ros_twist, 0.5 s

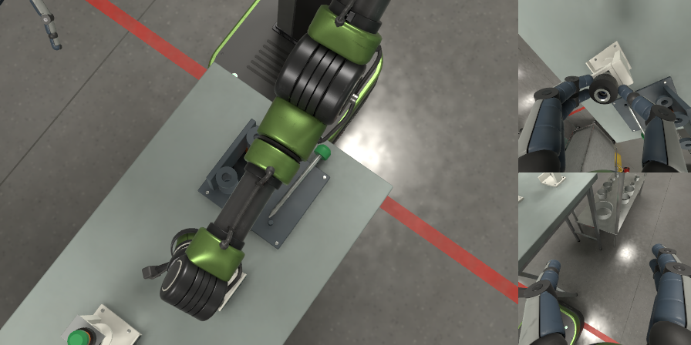R 547 -338 140, 70 36 -61, 47 -88 2, 126, tips 0 -75 146, 12 74 147, -12 74 147. L 697 239 171, 8 11 -99, -62 -77 -14, 36, tips 0 28 146, 12 -24 147, -12 -26 147. Base. Camera 690 358 1309, -17 -12 -98, -59 81 0

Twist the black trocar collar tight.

right_twist: {linear: {x: 0.000, y: 0.000, z: 0.000}, angular: {x: 0.00, y: 0.00, z: 0.00}}
right_gripper: {position: 0.126}
right_thumb: {thumb_x: 0.000, thumb_y: 0.000, thumb_z: 0.000}
right_index: {index_x: 0.000, index_y: 0.000, index_z: 0.000}
right_middle: {middle_x: 0.000, middle_y: 0.000, middle_z: 0.000}
left_twist: {linear: {x: -0.002, y: 0.000, z: 0.001}, angular: {x: 0.00, y: 0.00, z: 0.00}}
left_gripper: {position: 0.017}
left_thumb: {thumb_x: 0.000, thumb_y: -0.025, thumb_z: -0.008}
left_index: {index_x: 0.000, index_y: 0.014, index_z: -0.006}
left_middle: {middle_x: 0.000, middle_y: 0.020, middle_z: -0.006}
cmd_vel: {linear: {x: 0.000, y: 0.000}, angular: {z: 0.000}}
